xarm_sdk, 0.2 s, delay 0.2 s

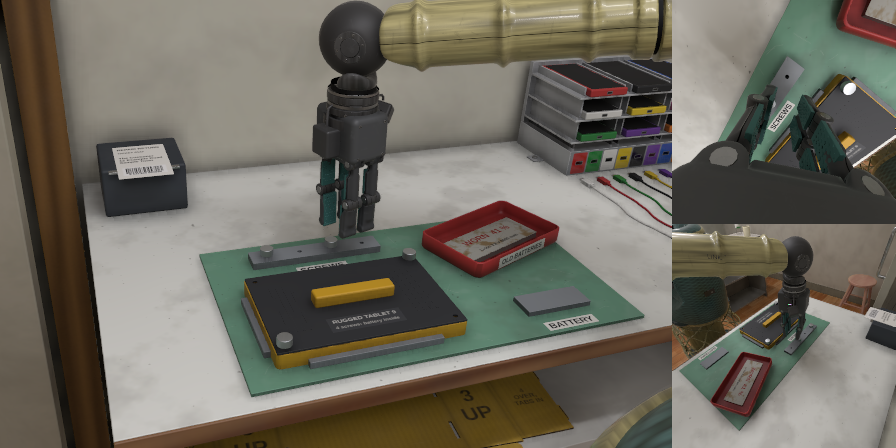R 762 -29 70, -1 0 -100, -95 -30 1, 30. Camera -31 285 513, 82 -31 -47, -33 -94 5
arm.set_servo_cartesian([762.3, -28.9, 70.3, 179.3, 0.0, -72.6])
arm.set_gripper_position(228)

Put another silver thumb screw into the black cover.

arm.set_servo_cartesian([775.2, -13.2, 53.0, 180.1, 0.0, -66.0])
